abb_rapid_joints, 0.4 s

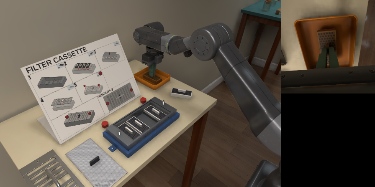R joints 10 67 29 0 83 -9, 767 -198 890, 0 0 -100, -2 -100 0, 5. Torso joints 414. Base. Camera 155 560 1496, 54 -59 -60, -74 -67 0
MoveAbsJ [10.5,67.2,29.5,-0.2,83.3,-9.4], vmax, fine, tool0;
g_MoveTo 4.8;
Set_torso [413.7];
Set_base [0.0,0.0,0.0];

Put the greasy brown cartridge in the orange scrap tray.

MoveAbsJ [10.4,67.3,29.5,-0.2,83.2,-9.4], vmax, fine, tool0;
g_MoveTo 25.8;
Set_base [-0.2,0.2,0.0];
